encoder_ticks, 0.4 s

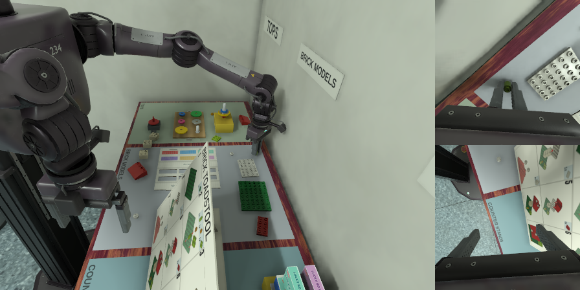R joints 136 58 -124 139 -77 20 69, 331 -214 227, 0 0 -100, 99 13 0, 110. L joints 83 27 -117 35 -66 20 75, 620 366 20, 0 0 -100, -48 -88 0, 14. Torso joints 723. Base. Camera 603 -465 642, -14 79 -59, 98 20 4
3597,2706,640,3635,1174,2275,2835,110,2993,2357,719,2445,1293,2280,2900,14,723,0,0,2048

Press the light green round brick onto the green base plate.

3597,2707,640,3634,1174,2276,2834,110,3047,2385,781,2596,1235,2200,2986,0,723,0,0,2048
